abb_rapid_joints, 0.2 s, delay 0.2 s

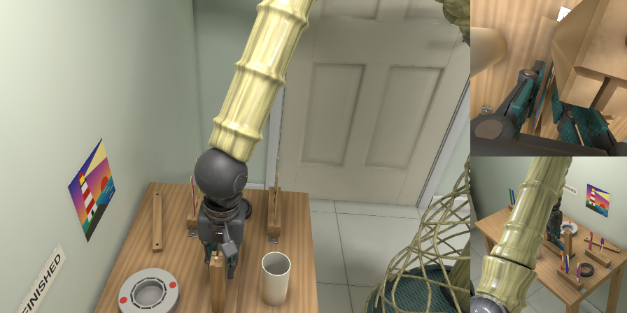R joints 123 3 16 92 -26 -35 146, 798 -107 81, 0 0 -100, 88 -47 0, 22. Torso joints 643. Base. Camera 952 330 691, -30 -74 -60, -93 38 0
MoveAbsJ [123.3,2.8,15.8,92.4,-26.3,-34.8,146.4], vmax, fine, tool0;
g_MoveTo 22.0;
Set_torso [643.2];
Set_base [0.0,0.0,0.0];

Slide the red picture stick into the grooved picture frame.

MoveAbsJ [126.5,3.3,16.2,93.4,-25.1,-36.8,145.4], vmax, fine, tool0;
